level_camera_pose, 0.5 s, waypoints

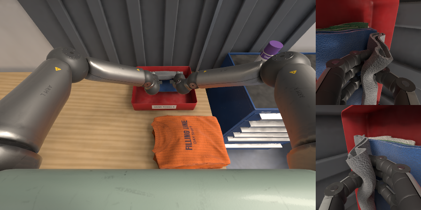R 126 624 610, -1 58 82, 1 82 -58, 6, tips 0 -10 147, 23 4 147, 0 14 148, -23 5 147. L -30 626 605, 0 59 81, -1 -81 59, 6, tips 0 11 146, 23 -4 146, 0 -13 148, -23 -4 147. Base. Head 0 57. Camera 1528, 0 84 54, 100 0 0
R531656402499558582501582442006t500500500i500500500m500500500r500500500 L493656401500559581499419559006t500500500i500500500m500500500r500500500 B500500500 E500500

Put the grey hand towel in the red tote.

R531660400499558582501582442000t500520491i500494497m500488496r500492497 L492661399500559581499419559000t500484492i500506498m500510497r500507497
